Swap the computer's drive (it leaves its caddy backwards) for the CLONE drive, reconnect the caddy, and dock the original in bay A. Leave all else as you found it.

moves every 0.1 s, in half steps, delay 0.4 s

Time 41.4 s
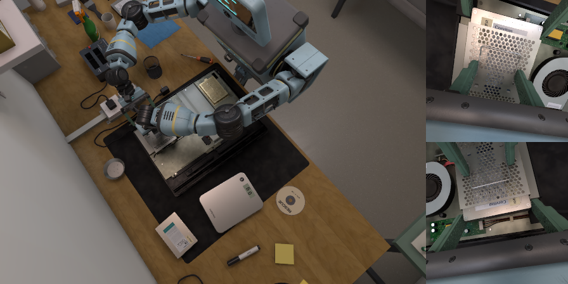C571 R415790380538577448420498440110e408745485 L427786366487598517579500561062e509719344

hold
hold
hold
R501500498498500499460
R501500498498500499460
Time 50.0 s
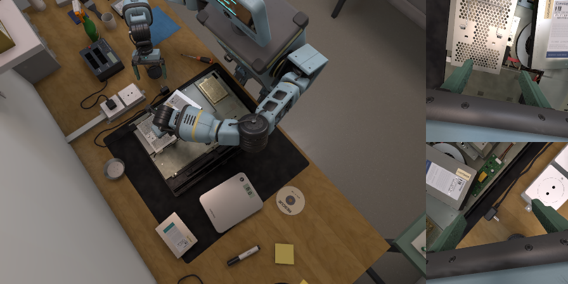C571 R424771423500591458400502505110e414730520 L447771358487598517579500561077e527706329

R460500571511566493500
R460500571511564493500
R463500568509560492500
R467500561508556494500
R474500553508548494500
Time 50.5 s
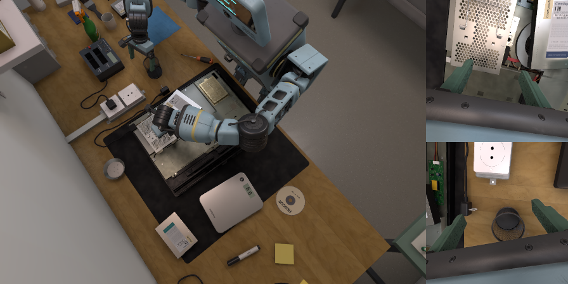C571 R411771442483595474422503563110e419729531 L446771358487598517579500561077e527706330

R478500541506538496500
R488500523503522499500
R496500507
hold
hold
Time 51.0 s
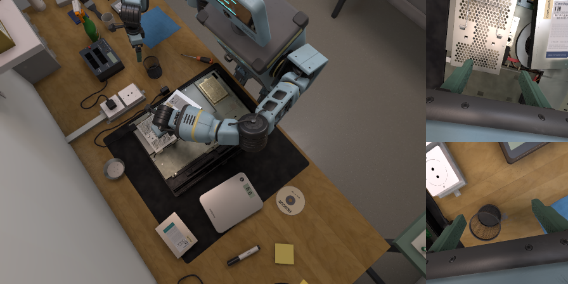C571 R403771459480598491465501594110e424729538 L446771358487598517579500561077e527706330

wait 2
B500501501
B499504504
L503500499 B498509508
B498514513
L503500497 B497519517
B496523521
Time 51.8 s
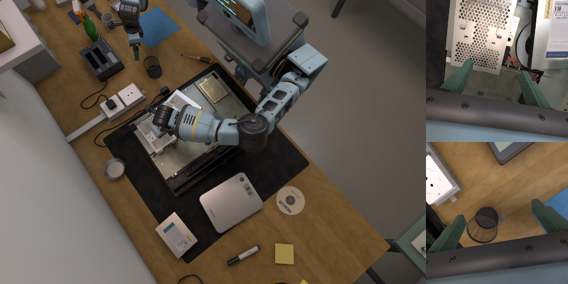C571 R402771460480598493470501595110e425729539 L447771358487598517579500561077e527706329

B496526524
B495529527
B495531529
B494534531
B494535533
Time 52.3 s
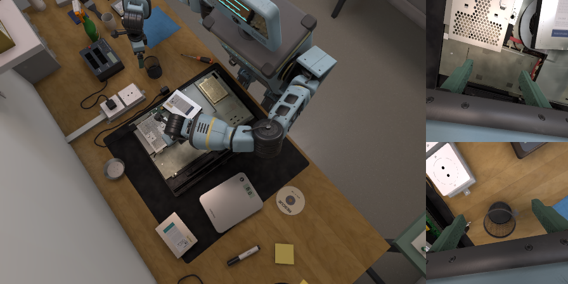C571 R408771448481598492465501594110e427729527 L458771348486598516576500565077e541707324

B493536534
B493536534
B494536533
B494535533
B494534531
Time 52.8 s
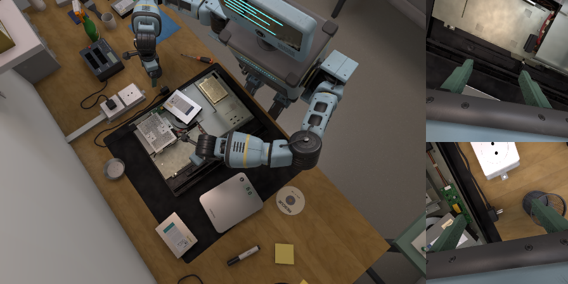C571 R424771421482598490455501589110e433729503 L485771328484598514568500574077e570707313

B494532529
B495529527
R499500502 B496525524
B497522520
B497518517
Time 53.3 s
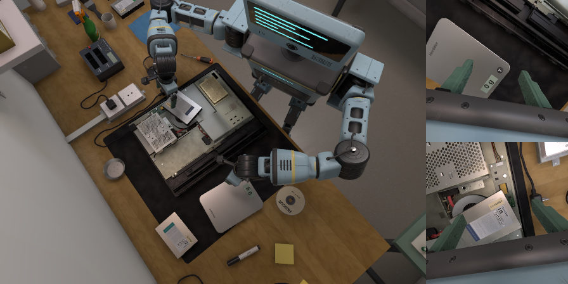C571 R444771395483598488444500583110e443729477 L517771310483598512558500582077e603707306

B497513513
B498509508
B500504504
B503503506
B509507515
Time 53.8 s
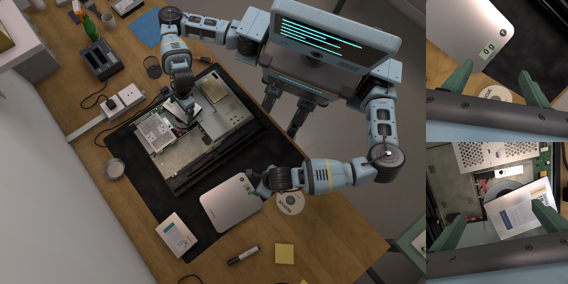C571 R461771378484598486437500577110e452729460 L541771300482598511550500586077e626707304

B517514529
R504500493502500501500 B524521543
B530527554
R501500496 B534531563
B537534569
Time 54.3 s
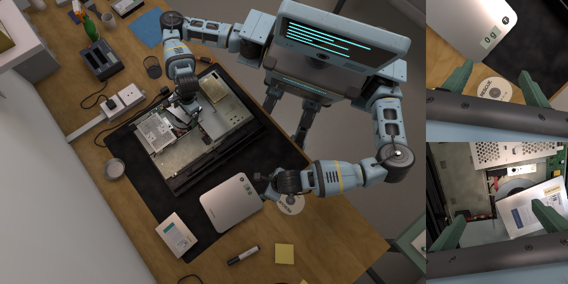C571 R464771372485598485434501575110e454729452 L547771297481598510547500588077e633707302

B539536572
B539536572
B538534569
B535531564
B530528556
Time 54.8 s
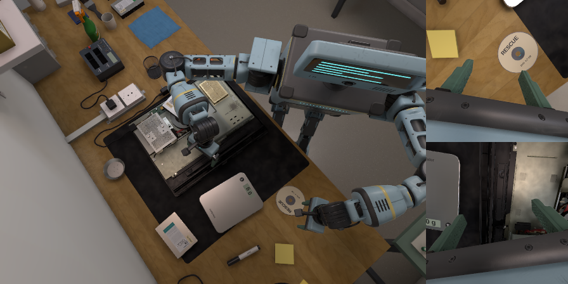C571 R486771323488598483420500560110e458729400 L582771267480598506528500596077e665706291

B525522546
B518516534
B511509520
hold
hold
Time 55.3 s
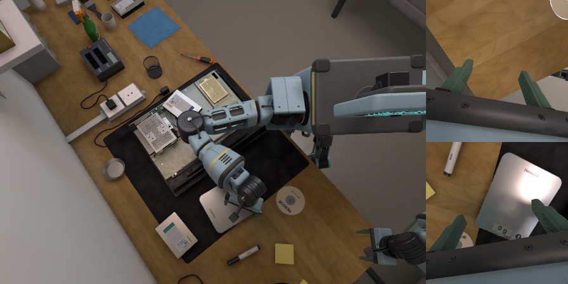C571 R524771272492598481407500537110e478729340 L632771242479598501503500600077e705707287

hold
hold
hold
hold
hold
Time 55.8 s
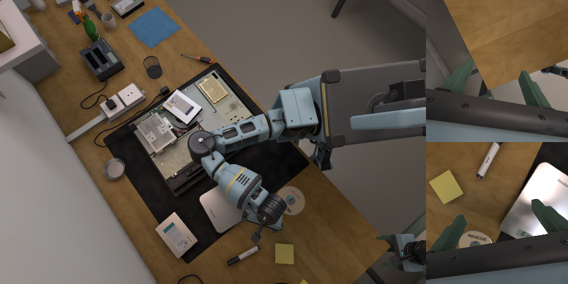C571 R536771261494598480405500531110e485729325 L645771239479598499496500600077e716707288

hold
R472504501499518502500
R445508501499536504500
R423512502499548504500
R410514504498556506500
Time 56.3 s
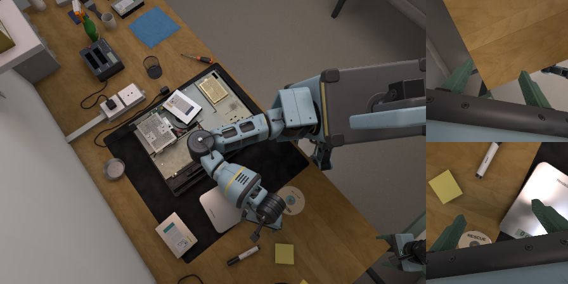C571 R536771261494598480405500531110e485729325 L645771239479598499496500600077e716707288

R406514505499562508500
R406514503499562508500
R409512502498562506500
R412512499498562506500
R416512492498562508500
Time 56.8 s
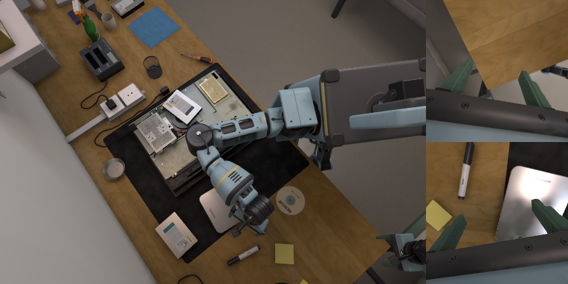C571 R520773262484597483421498562110e484729332 L645771239479598499496500600077e716707288

R422512487499562508500
R428512481499562508500
R433510474498560508500
R439510467498560508500
R444510465498562508500
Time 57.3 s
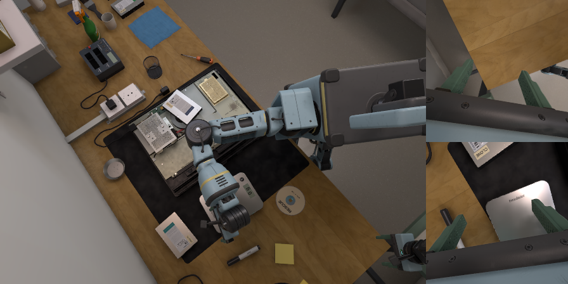C571 R495777262472596496470495595110e483729335 L645771239479598499496500600077e716707288

R446508459498562508500e522504433
R449508458498560508500e527500429
R452506459498554508500
R459508465498548506500
R469516473499538504500
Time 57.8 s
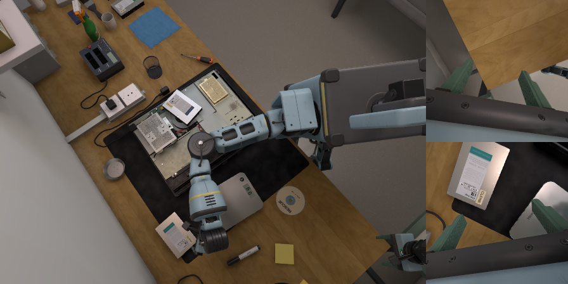C571 R477780254469594513529496596110e486732323 L645771239479598499496500600077e716706288

R478524478499528504500
R487534487499514504500
R497538495499504502500
R500524500
hold
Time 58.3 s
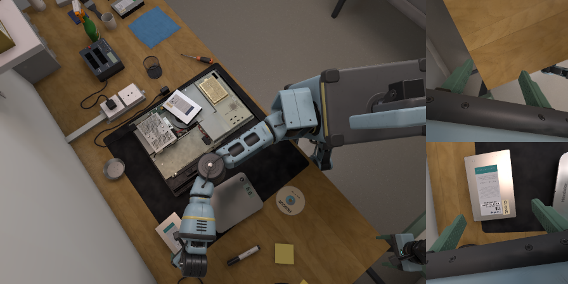C571 R465783245475593527572499570110e494733305 L645771239479598499496500600077e716707288

R500500500
hold
R500504500
R496522505497496503500
R492538512493494508500
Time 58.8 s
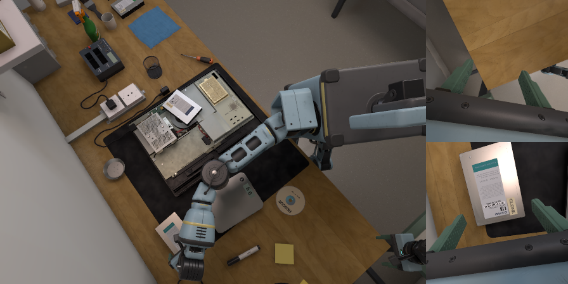C571 R463790243476593528576500565110e497735301 L645771239479598499496500600077e716707288

R491540516493494508500
R492534512494496506500
R495528509
R494520506
R494512500
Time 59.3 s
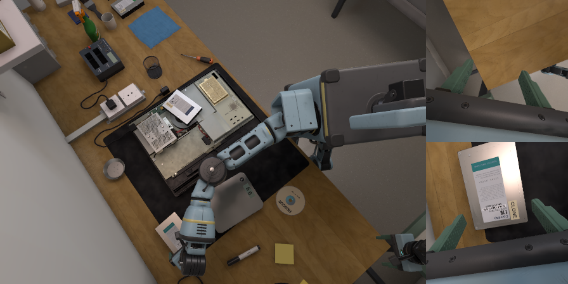C571 R462795245471593525574505567110e495737305 L645771239479598499496500600077e716707288

R493506496
R493504496
R494504498
R496506501503502497500
R497510503506504494500
